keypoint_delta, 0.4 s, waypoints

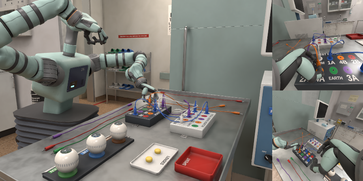R -150 3 862, 14 87 48, 96 0 -29, 10, tips 14 23 90, 15 56 91, 5 36 63. L 64 279 991, -10 78 -62, -98 2 17, 1, tips 15 -30 90, 15 -49 91, 6 -38 53. Base. Camera 1194, 0 21 98, 100 0 0

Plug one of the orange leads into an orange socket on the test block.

R500500500504500499496500501t500500500i500500500m500500500 L501503500503501499495501501t501487493i502511494m500500500 B500500500
